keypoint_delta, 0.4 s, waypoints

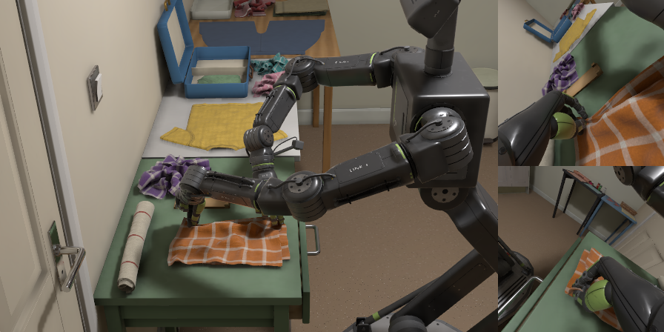R 44 1022 1492, 13 99 0, 4 0 -100, 0, tips 16 38 123, 24 50 126, 6 49 124, -10 43 56, -22 42 51. L -182 1026 1495, -17 98 1, 8 2 -100, 0, tips 15 -50 122, 24 -61 124, 5 -36 119, -10 -43 56, -22 -42 51. Base. Camera 1828, -2 50 87, 100 3 0

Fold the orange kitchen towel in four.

R499500499501500498501500498t505539478i493479489m498484489r500500500l501499500 L500500499499500502500500502t502487494i498507499m499499501r500501500l501500500 B500501500
